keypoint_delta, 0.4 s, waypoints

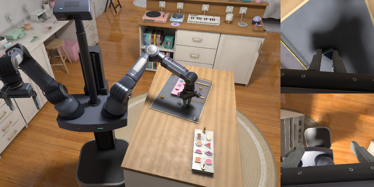R -534 699 739, 0 100 0, -100 0 -2, 110. L 309 1076 1146, 0 100 0, -88 0 -47, 24. Base. Camera 1983, -1 65 76, 100 1 0

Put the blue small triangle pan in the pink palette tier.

R500500500500500500500500500 L503473509521499512478499489 B500500500
